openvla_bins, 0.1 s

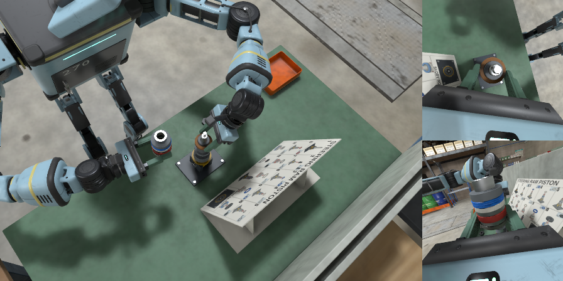R -137 16 996, 88 -39 26, 46 82 -35, 53. L -16 -2 1106, -56 47 68, -24 -88 41, 55. Camera 1989, 8 -44 -90

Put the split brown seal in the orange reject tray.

128 128 128 128 128 128 101 129 122 116 128 128 128 109
